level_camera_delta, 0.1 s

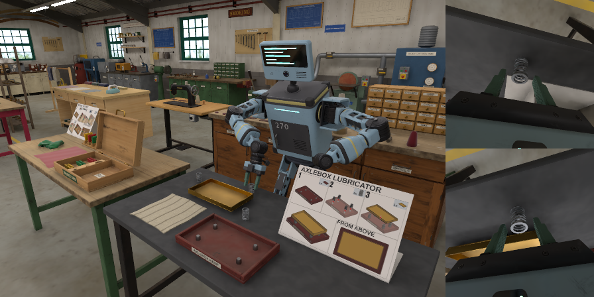R 136 699 1434, -22 94 -25, 74 0 -67, 56. L 398 696 1216, -24 94 -25, 74 1 -68, 56. Base. Camera 742, -1 32 95, 100 2 0

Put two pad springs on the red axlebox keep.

R499511500500500500500 L500511500500500500500
